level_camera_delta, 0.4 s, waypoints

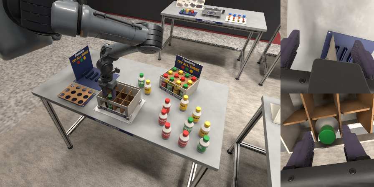R -177 700 727, 1 100 0, 91 -1 -43, 50. L -409 541 1312, 4 100 5, 93 -2 -36, 94. Base. Camera 826, 1 68 73, 100 -1 0

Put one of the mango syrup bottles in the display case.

R545472530 L500500500 B500500500
